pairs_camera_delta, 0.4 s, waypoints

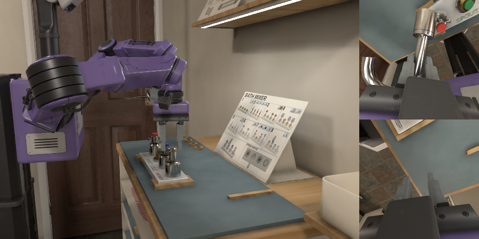R -22 73 886, 1 98 18, 100 -2 3, 34. L -100 -71 1308, -21 94 26, -42 15 -90, 21. Base. Camera 395, -1 -98 -17

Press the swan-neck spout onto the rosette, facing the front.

R: position x=+0 y=+0 z=+0 rotation rx=-0.4 ry=+0.0 rz=-0.2 | L: position x=+1 y=-8 z=-37 rotation rx=+1.3 ry=-37.9 rz=+6.3 grip=-21 | base forward=+0 left=+0 turn_left=+0.0
